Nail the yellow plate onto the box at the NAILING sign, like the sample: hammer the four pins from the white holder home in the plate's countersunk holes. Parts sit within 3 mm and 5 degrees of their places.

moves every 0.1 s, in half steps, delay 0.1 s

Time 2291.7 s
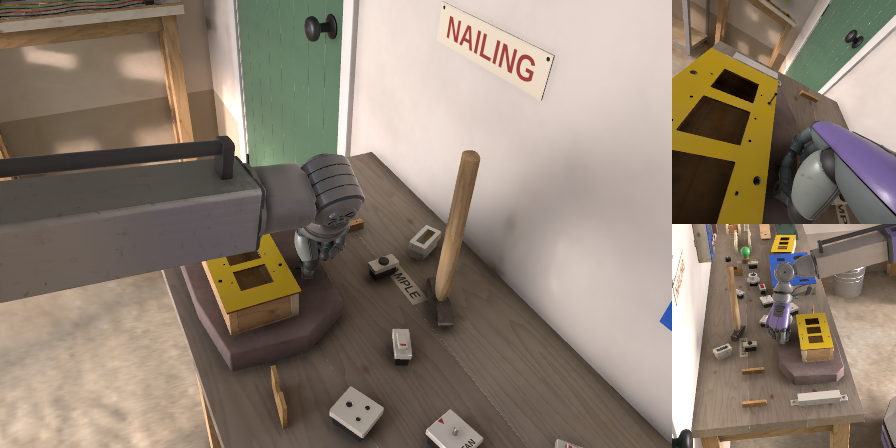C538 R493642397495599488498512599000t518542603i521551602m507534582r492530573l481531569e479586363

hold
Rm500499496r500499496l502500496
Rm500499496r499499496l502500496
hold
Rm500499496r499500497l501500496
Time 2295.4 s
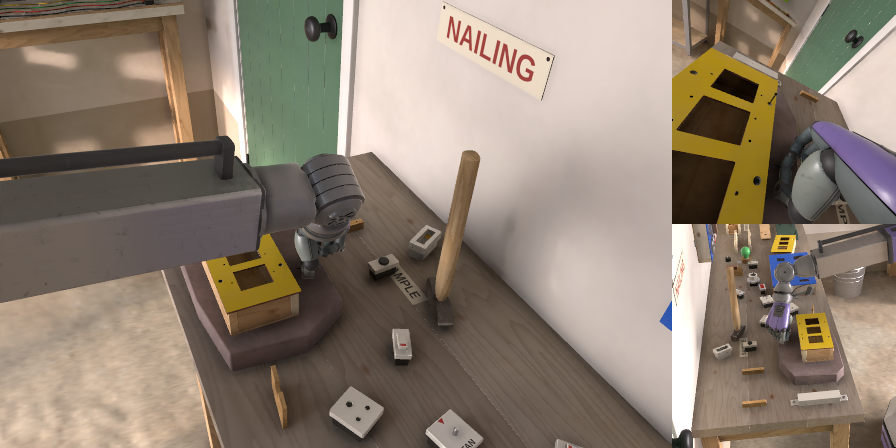C538 R493642397495599488498512599000t517542603i520551602m507532570r492529565l483529562e479586363

Rl502500504
Rl502500504
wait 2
Rt501500500i500497498m500504516r499502513l499504505
Rt501503498i501495496m500503513r499501510l500503503
Rt501506496i502492494m500501505r500500504l501501500
Rm500499496r500499496l502500496
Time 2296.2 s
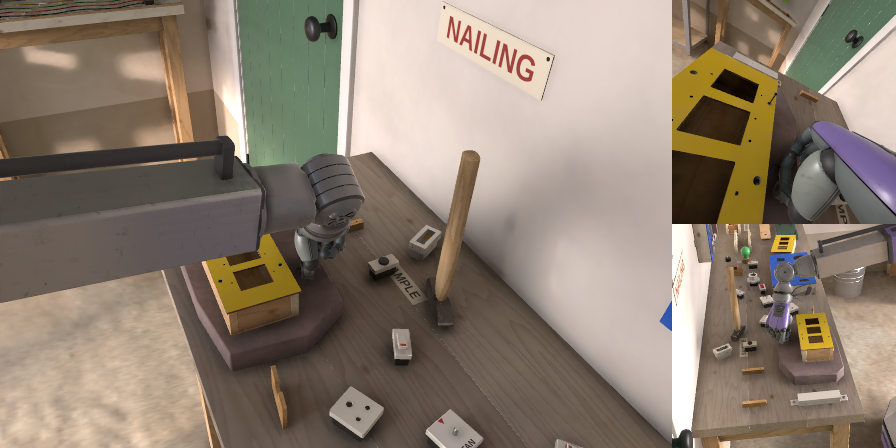C538 R493642397495599488498512599000t518542603i520551602m507534581r492530572l481531569e479586363

hold
Rm500499496r500499496l502500496
Rm500499496r500499496l502500496
hold
Rm500499496r499500496l502500496
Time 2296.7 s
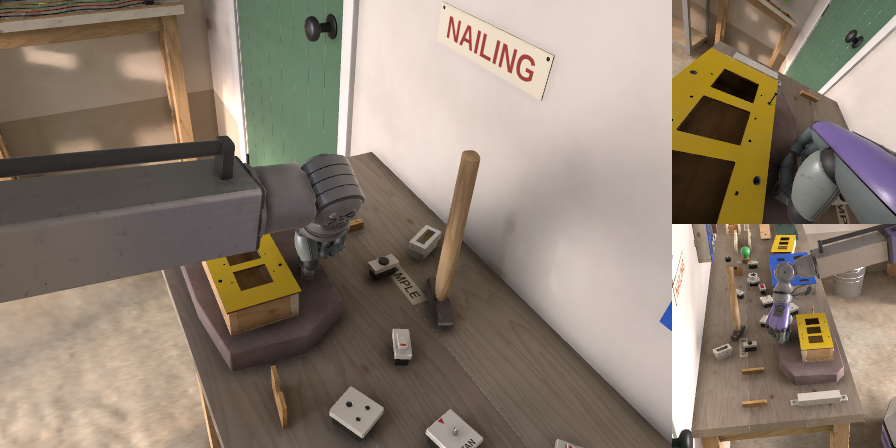C538 R493642397495599488498512599000t518542603i520551602m507533575r492529567l482530564e479586363

hold
Rm500500497l501500497
hold
hold
Rm500500499l501501498
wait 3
Rt502511493i503489491m500500501
Rt502515490i503486487
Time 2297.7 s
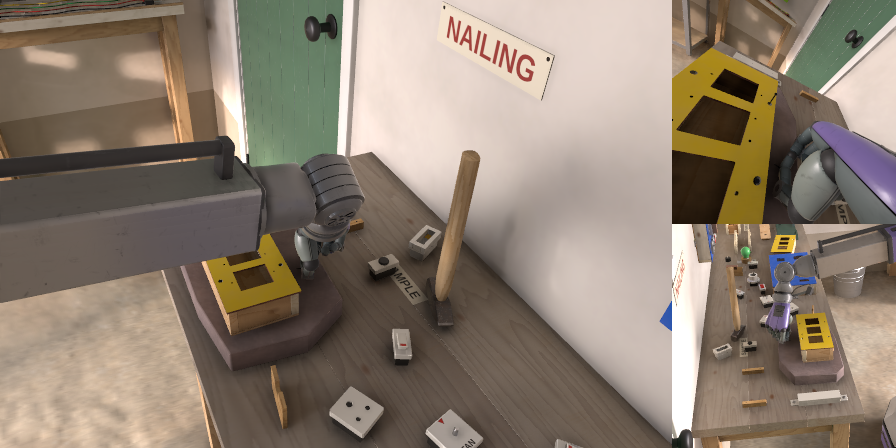C538 R493642397495599488498512599000t518542603i520551602m507533570r492529563l482530557e479586363

Ri504485487
Rm500500499
hold
Rt503515489
hold
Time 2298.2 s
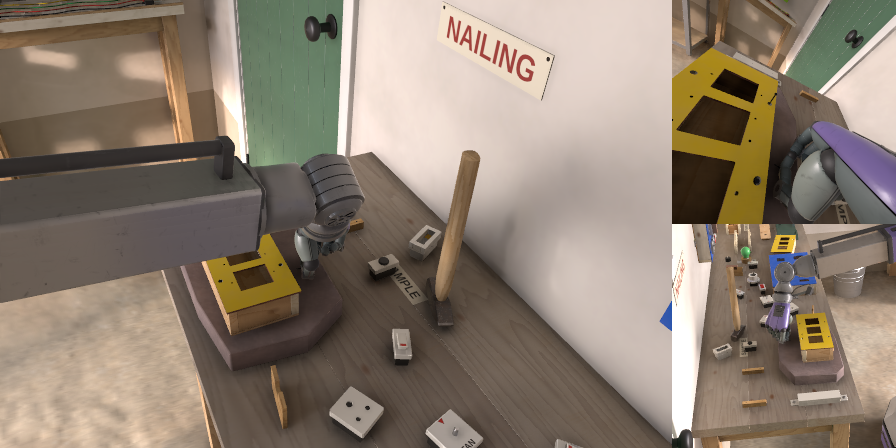C538 R493642397495599488498512599000t517542603i520551602m507533570r492529563l482530557e479586363

hold
Rt502513491i503487489
Rt502512492i503488490
Rt502511493i503489491
Rt501510494i502490492
Rt501509494
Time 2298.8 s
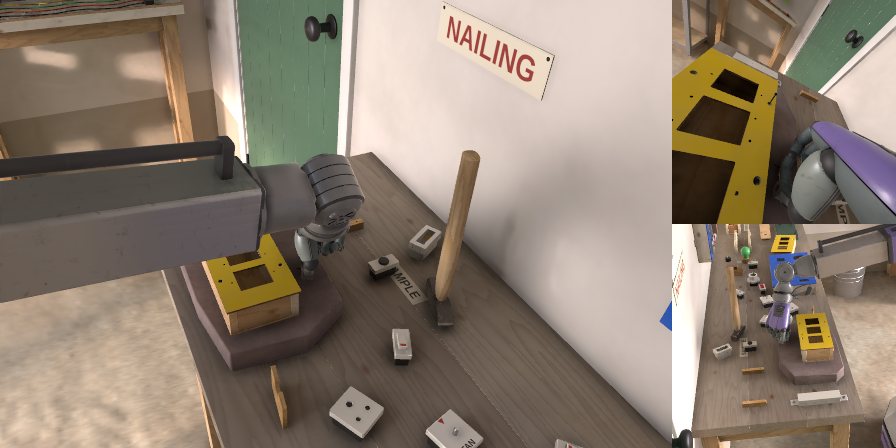C538 R493642397495599488498512599000t518542603i520551602m507533570r492529563l482530557e479586363

Rt501508495i502491493
hold
hold
hold
hold
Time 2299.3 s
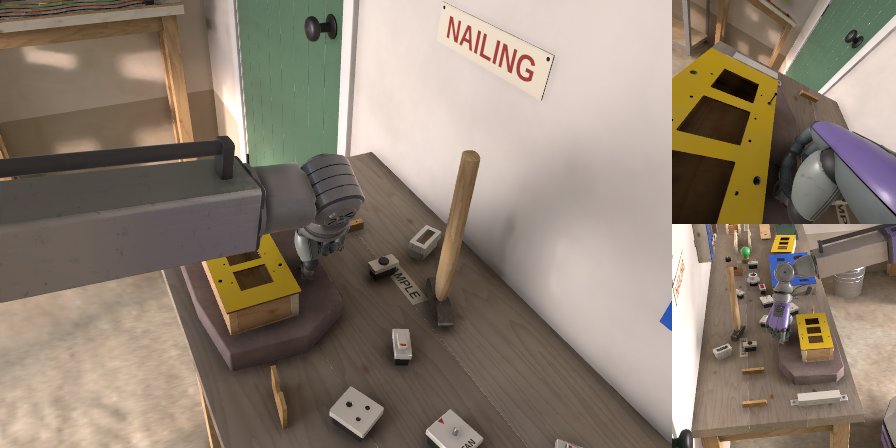C538 R493642397495599488498512599000t518542603i520551602m507533570r492529563l482530557e479586363

hold
hold
hold
hold
hold
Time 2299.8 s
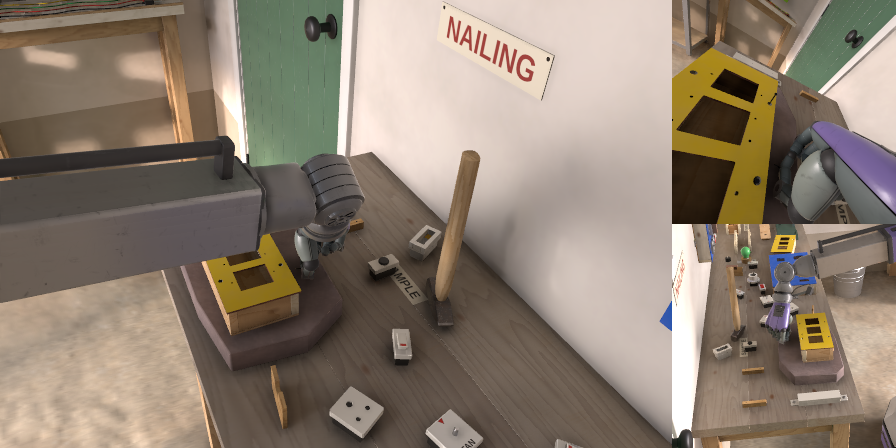C538 R493642397495599488498512599000t518542603i520551602m507533570r492529563l482530557e479586363

hold
hold
hold
hold
R500500500
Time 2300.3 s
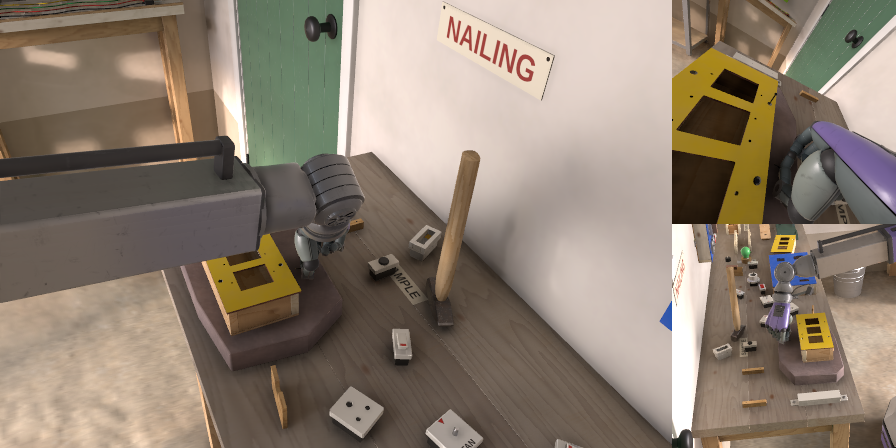C538 R493642397495599488498512599000t518542603i520551602m507533570r492529563l482530557e479586363

R500502500
R501504498
R499502497
R499500497
hold
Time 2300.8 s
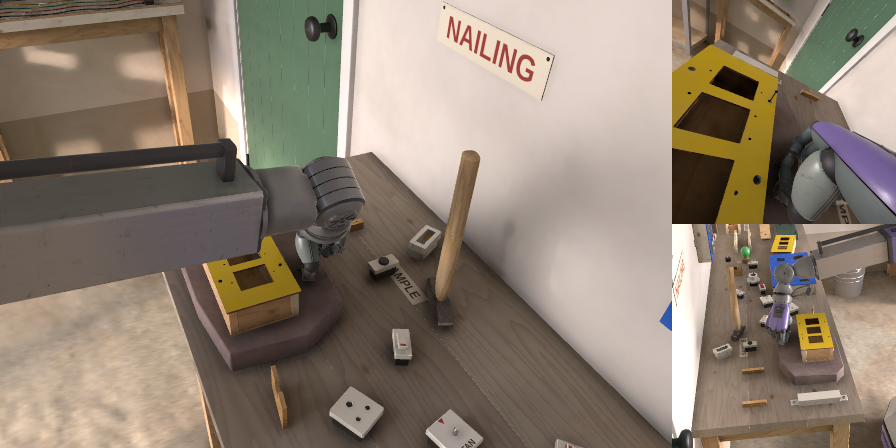C538 R493643397495599488498512599000t518542603i520551602m507533570r492529563l482530557e479586363

hold
Rt501507496i502493494m500500501r500500501l501500501
Rt500502499i500499498m500500503r500499505l501500502
Rt500496502i499506501m499502509r500501510l501501507
Rt500494502i499509502m499502510r500501508l501501508
Rt500493502i499510502r500501505
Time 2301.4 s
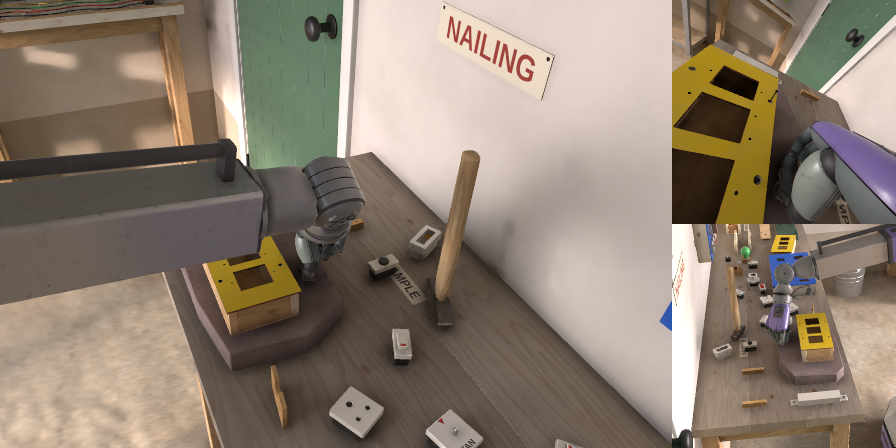C538 R493643397495599488498512599000t518541603i520554603m507533576r492529570l482531562e479586363

Ri499505501m500501504r500501503
Rt500499500i499503501m500501503r499501503l500501502
Ri499502501m500501503r499501503l500501502
Rm500501503r499501503l500501502
Rm500501503l500501502
Rm500501503l500501502
Ri499502502r500500501
hold
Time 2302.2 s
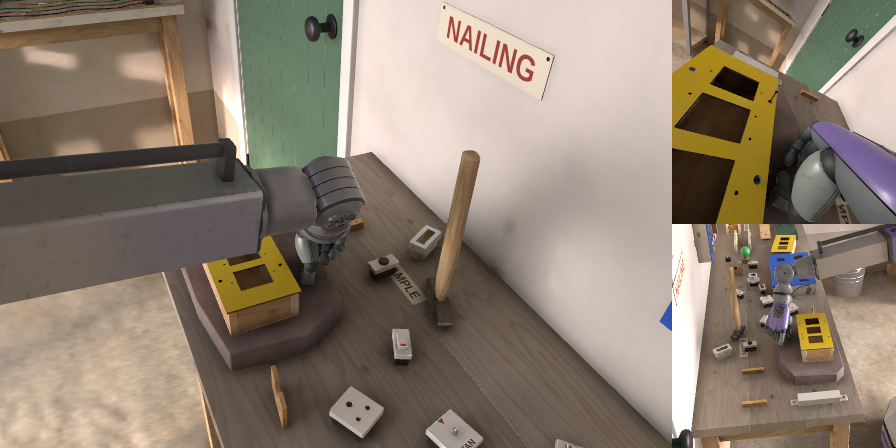C538 R493643397495599488498511599000t518536604i519560604m506536586r491531578l482533569e479586363

Rm500500501l500500501
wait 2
R498498499l501500501
R499494497
R501488496
R501482491l500500501
R502482489i500499499
R502484489
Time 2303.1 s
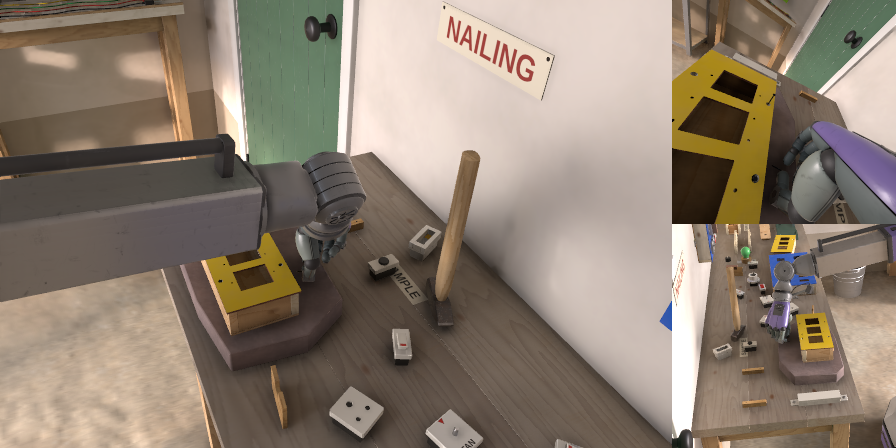C538 R494641397495599488498512599000t518536604i518562605m506536587r491531579l482532570e479585362

R502490494
hold
hold
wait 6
R499502502502496501500
R498508503503492502500
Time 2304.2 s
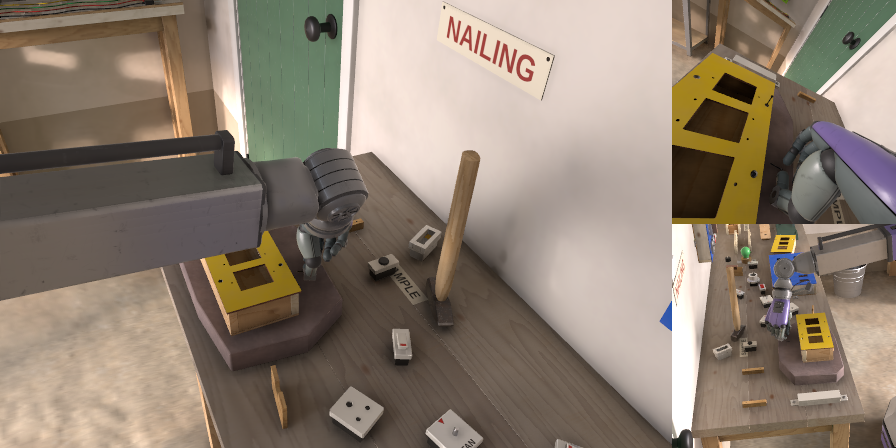C538 R494640396495599488498512599000t518536604i518561604m506536587r491531579l482532570e479583361

R498512506503490502500
R498510506503492502500
R497506505503494502500
hold
hold
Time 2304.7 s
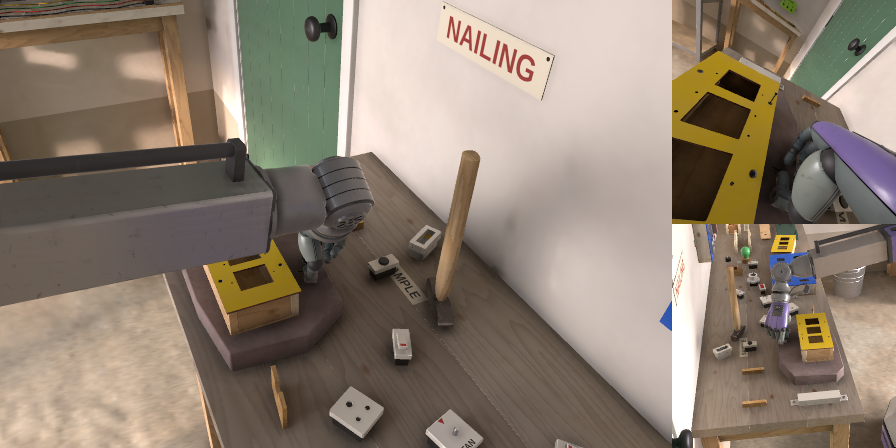C538 R494642398494599491491509599000t518536604i518561604m506536587r491531579l482532570e481586362

hold
R501498498
R502498497
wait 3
R498498499
R496498499
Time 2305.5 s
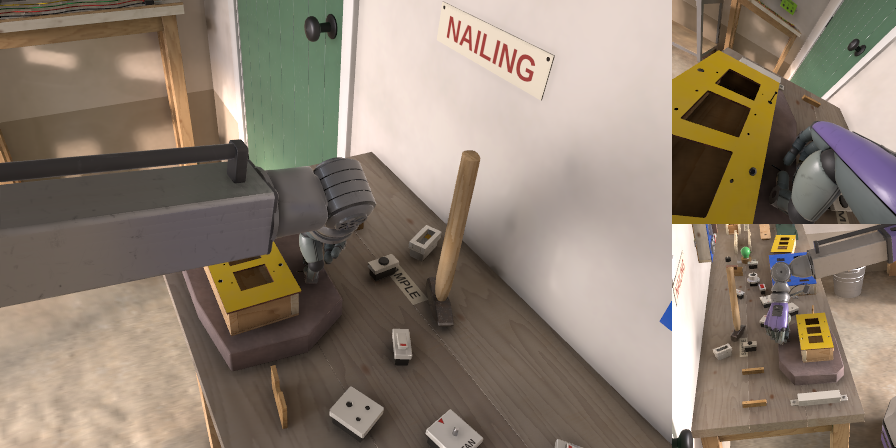C538 R494642397494599491491509599000t518536604i518561604m506536587r491531579l482532570e482586362

hold
hold
hold
R499500497
R499502497
R499504497
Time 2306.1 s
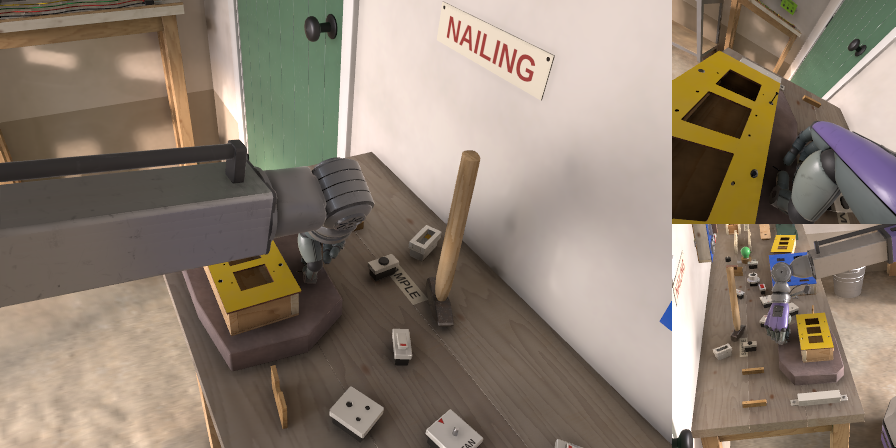C538 R494643398494599491491509599000t518536604i518561604m506536587r491531579l482532570e481586362

R499504497
hold
R499502497
Ri500500501
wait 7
Ri499500502
hold
hold
R499502497i499501502
hold
hold
Rt500501500i500499500
Rt501503498i501497498m500500499r500500498l501500499
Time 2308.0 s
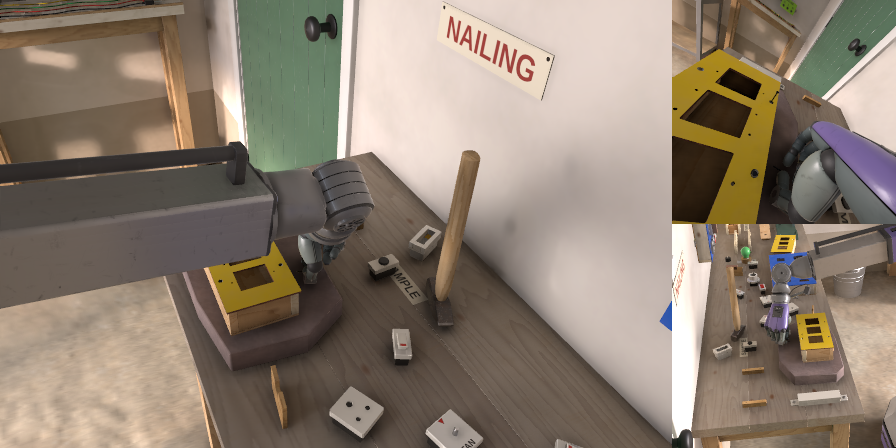C538 R494643398493599491491508599000t517536604i519559604m506536587r491531579l482532570e482587363

Rt501506497i501494497m500498496r501499496l501499496
R499502497t501507497i501494497l502499496
R499500497t499499501i499502501m500501501r500500501l500501502
R499500497t499497502m500501503l500501502
R499502497
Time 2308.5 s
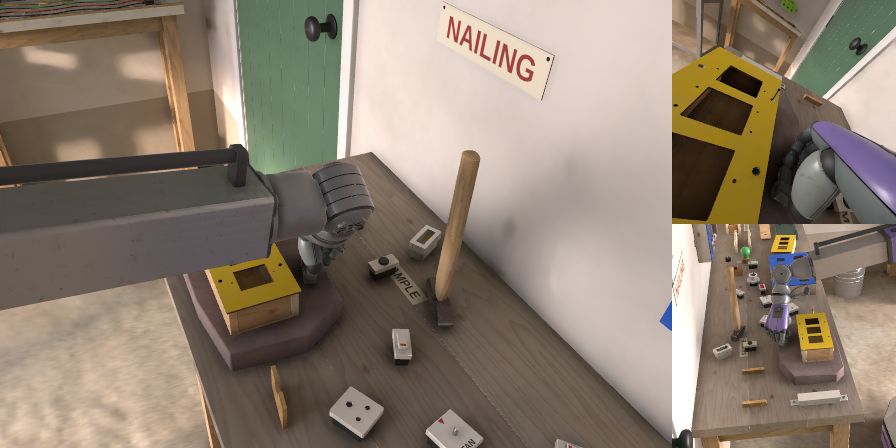C538 R494644398494599491491509599000t518540602i520555602m507535584r492531577l483532568e482588362

Rm500501502l500500502
Rt500498502i499503503
Rt500497502i499504503
R498504499r500500499
Rt500497503i499505504
Rt500497503
hold
Rt500496503i499506504
hold
Ri498507504
Rt500498502i499502503
Rt500503501i500497500
R499504497
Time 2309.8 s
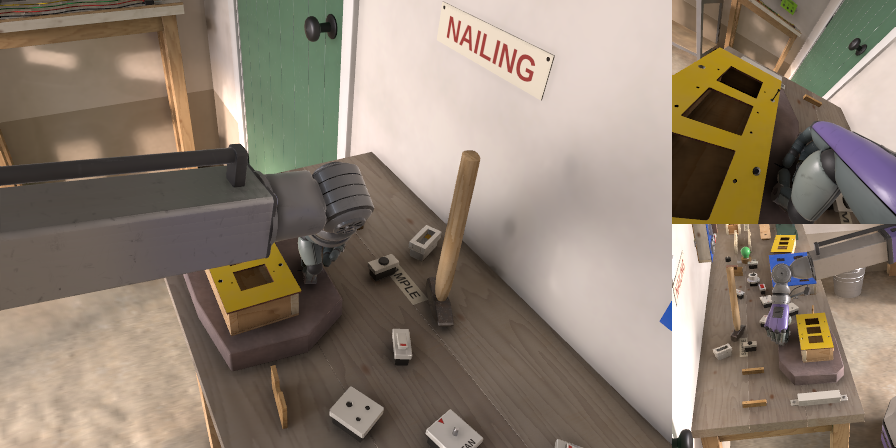C538 R494644398494599491491508599000t517539603i519556602m507536587r491531579l482532570e482588362

R499504497t500504501
hold
Rt500502501i500499500
hold
R499502502t500502501
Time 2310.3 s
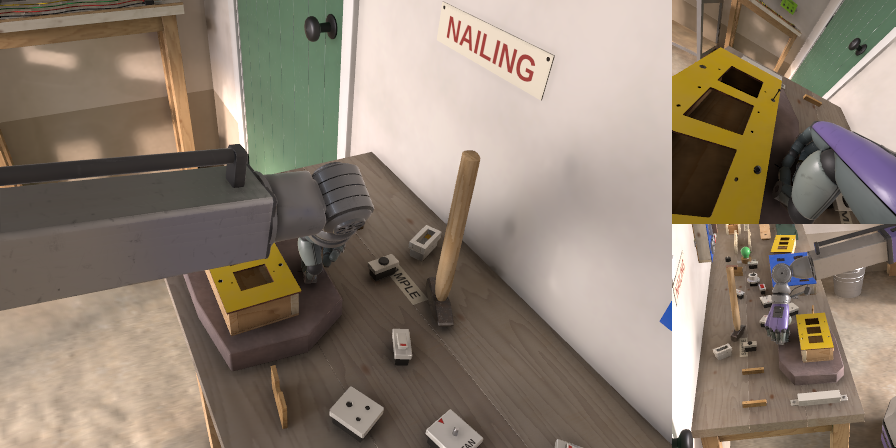C538 R494644397494599491491509599000t517542603i520554603m507536587r491531579l482532570e481588362

hold
R500504500
hold
Rt500498500m500500499
Rt501501499i501496498m500499498r500500497l500500499
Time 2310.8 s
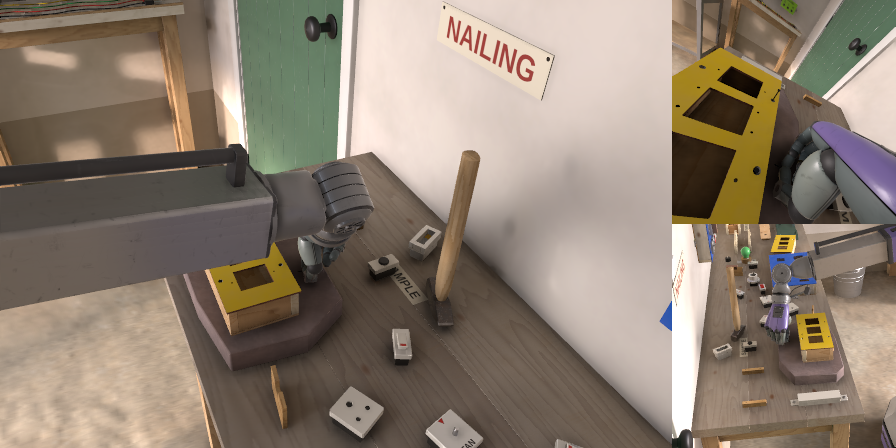C538 R494644397494599491491509599000t517542603i520554603m507536587r491531579l482532570e482588362

R500502500t501503497i501494496m500498496r500499496l501499497
R498502499t501505498m500498496r500499496l502499496
Ri501495497m500498496r500499496l502499496
Rm500498496r500499496l502500496
R498502499m500498496r500499496l501499496
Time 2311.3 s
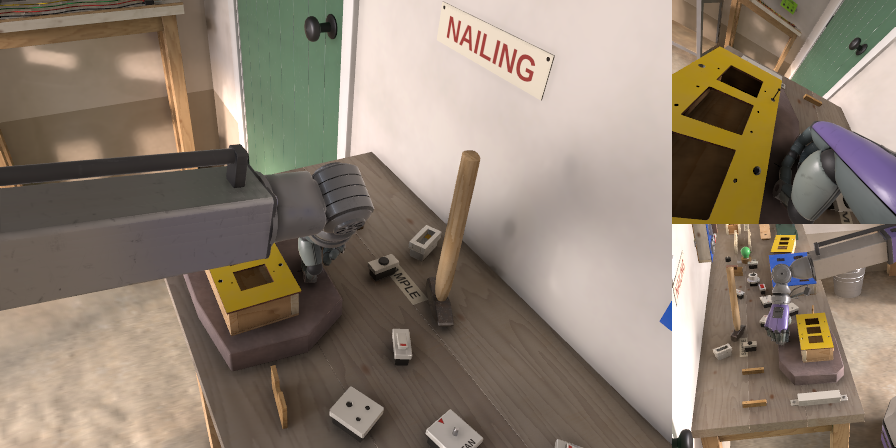C538 R494644397494599491491509599000t518542602i520551602m507534582r491530574l483531565e481588362

Rm500499496r500499496l501499496
Rt501505498m500499496r500499496l500499496
Rm500499496r500499496
R498504499m500499496r500499496
Rm500499496r500499496l500501499
hold
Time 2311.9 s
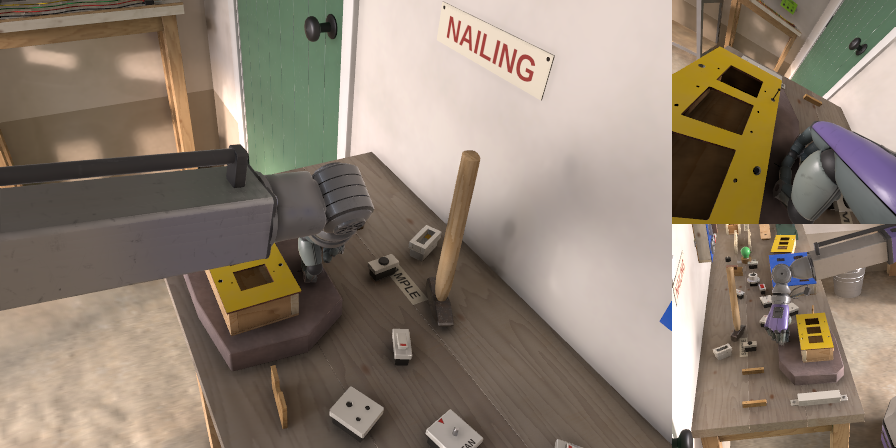C538 R494644397494599491491509599000t518542602i520552602m507532576r492528569l483530559e482588362

R498502499m500500497r500500496l500501499
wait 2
R498498499m500501498r500501497l501500500
hold
R498494499
R499492497
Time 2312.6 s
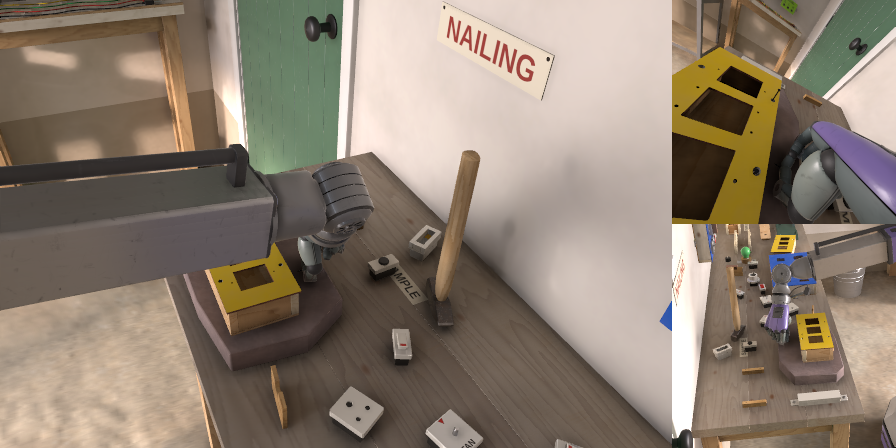C538 R494644398494599491491509599000t518542602i520552602m507532570r492529565l483531557e481588362

R499488497
R499488497
hold
hold
hold
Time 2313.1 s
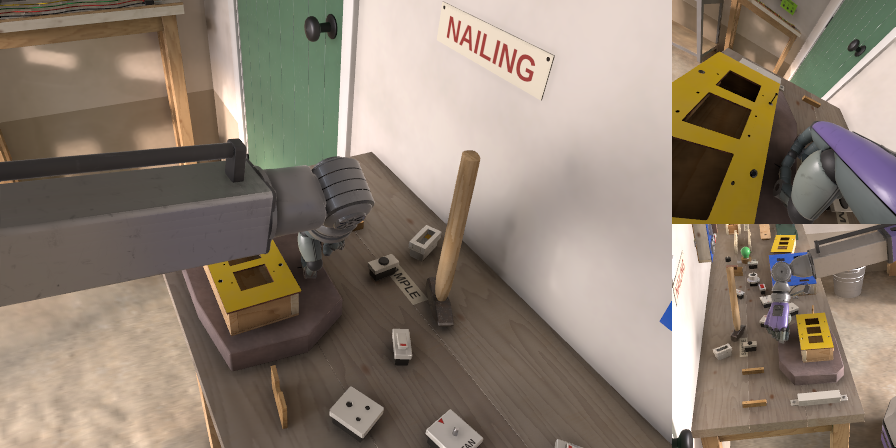C538 R494642398494599491491509599000t518542602i520552602m507533570r492529564l483531556e481586362

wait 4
Rt501509495i502491494m500500501r500501499l500500502
Rt502514490i503487489
Rt502515489i503486488
Rl501500500
Rm500500499r499500498
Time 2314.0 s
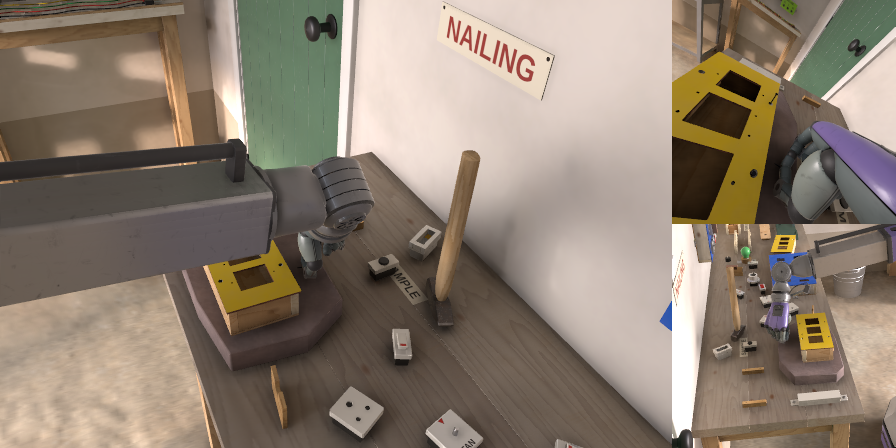C538 R494642397494599491491509599000t518543603i520552602m507533571r492529565l483531557e481586362

hold
hold
Rt502515489i503486488
hold
hold
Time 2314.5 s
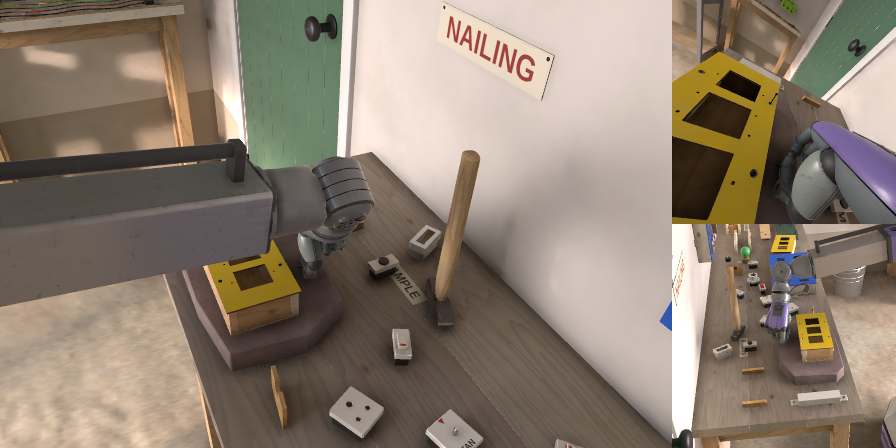C538 R494642397494599491491509599000t518543603i520552602m507533570r492529564l483531556e481586362

hold
hold
hold
hold
hold
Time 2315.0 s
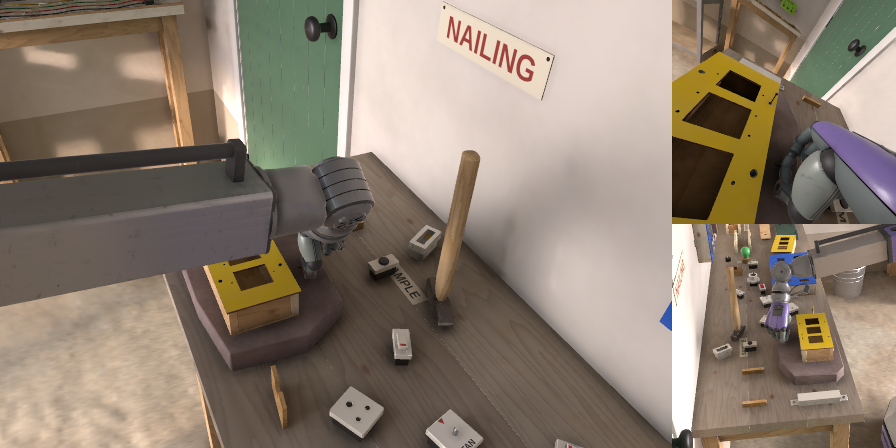C538 R494642397494599491491509599000t518543603i520552602m507533570r492529564l483531556e481586362

hold
hold
hold
hold
hold
hold
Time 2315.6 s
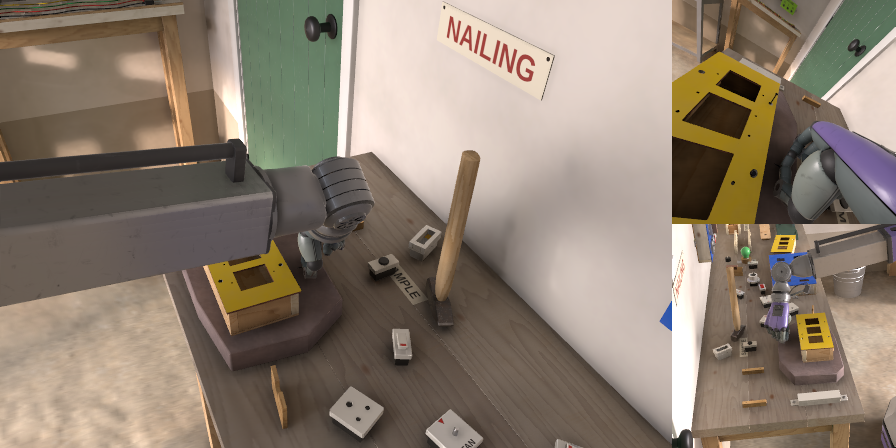C538 R494642397494599491491509599000t518543603i520552602m507533570r492529564l483531556e481586362

R498500499
R498502499
R501504498501500498500
R501504498
R499502497
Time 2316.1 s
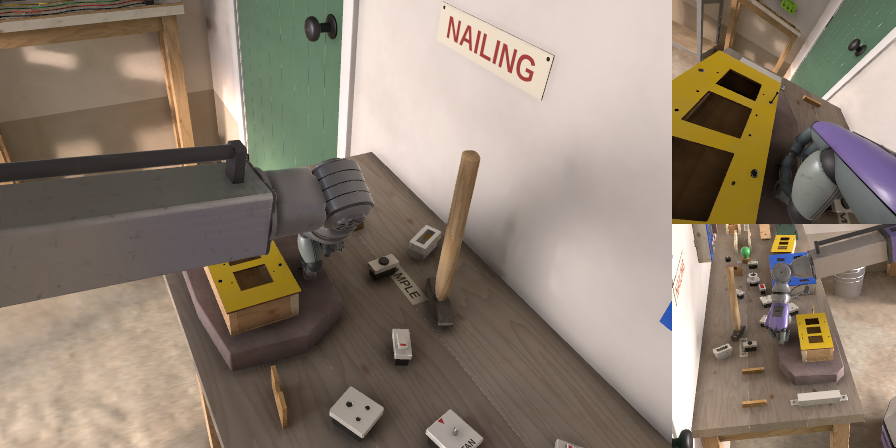C538 R494643398494599491491509599000t518543603i520552602m507533570r492529564l483531556e481587362

hold
hold
hold
Rt502514490i503488489m500500501r500499500l500500502
Rt501506496i501495495m500500503r500500503l500501504
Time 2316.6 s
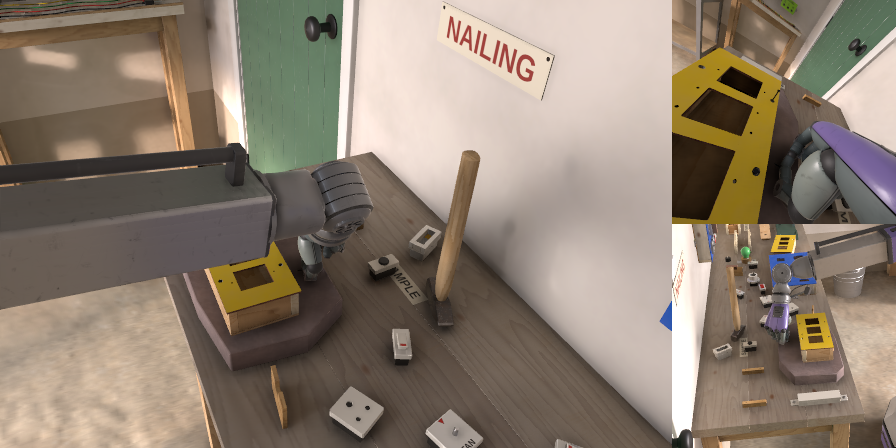C538 R494643398494599491491508599000t518543603i520552602m507533570r492529564l483531556e481587362

Rt500496501i499505500m500502509r500501506l500501511
Rt500493502i499508502m499502510r499502512l500501508
Rt499491503i497509503m499502509
Rt500494501m499503508r499501506l500501502
Rt500498500i499502501m500501503l500501505
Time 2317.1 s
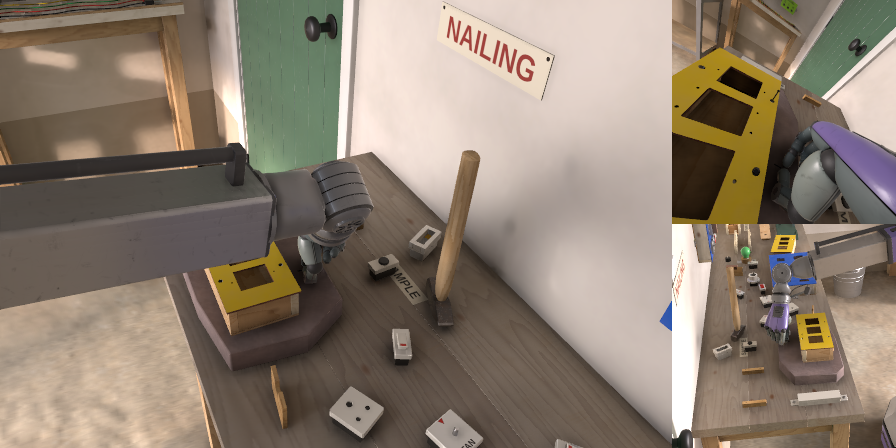C538 R494643398494599491491508599000t518537604i519558603m506534580r491530575l482531565e481587362

Ri500502501m500501503r500501501
Rm500501502
hold
Ri499502501m500500502
Rl500500501
Rm500500501
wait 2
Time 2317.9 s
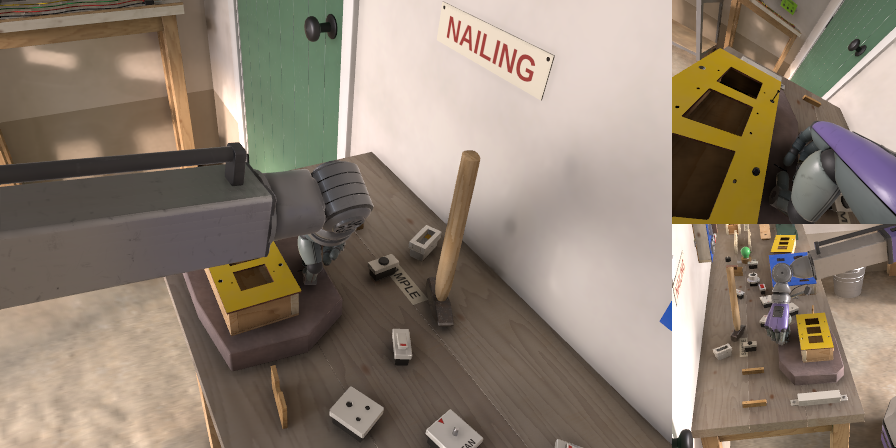C538 R494643397494599491491508599000t518535604i519560604m506536587r491532579l482532570e481587362

hold
R499496497
R499492497
R502486494
R503482492i500499500
R502482489
R501484491
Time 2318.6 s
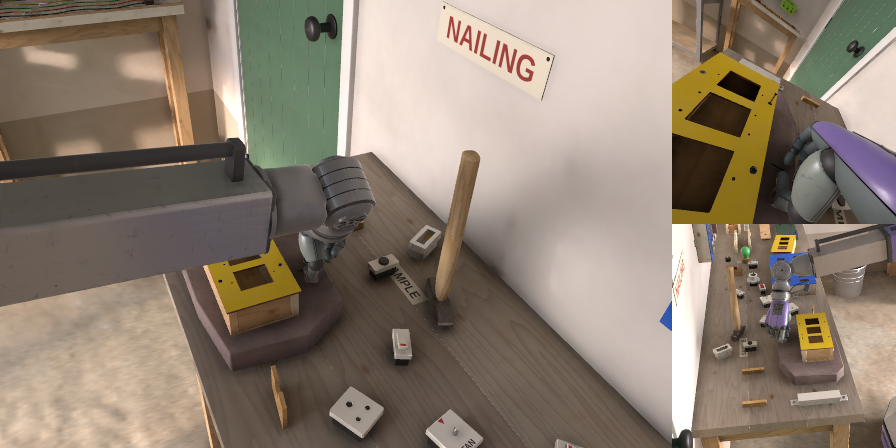C538 R494641397494599491491508599000t518535604i518561605m506536587r491532579l482532570e481585362

hold
hold
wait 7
R497502501500498500500
R497508505500496500500
R495512508500494500500
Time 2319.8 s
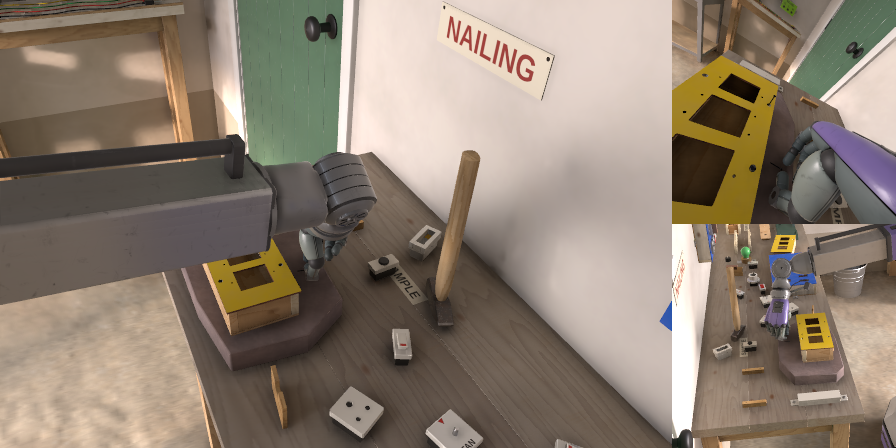C538 R494640396494599491490509599000t518535604i519560605m506536587r491532579l482532570e482584361

R495512508
R495506504500498500500
hold
R498498499
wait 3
R499500497
R499504497
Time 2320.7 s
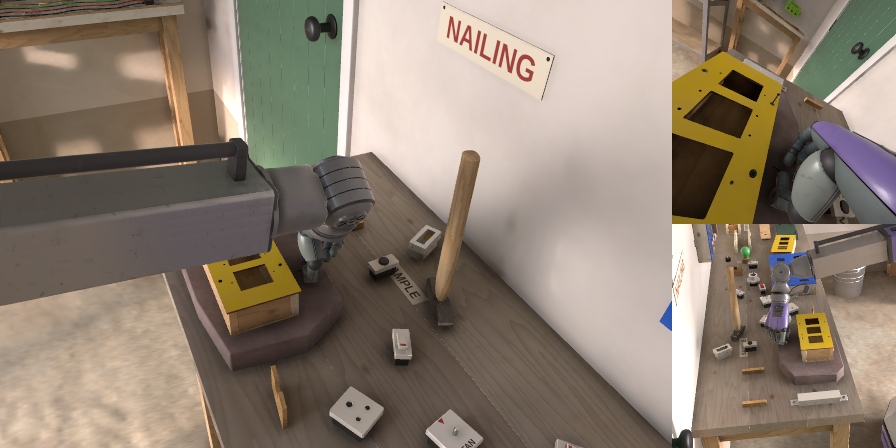C538 R493642398495599491488509599000t518535604i519560605m506536587r491532579l482532570e482586363

R499506497
R499504497
R499502497
R499502497
hold
hold
hold
Ri500501501
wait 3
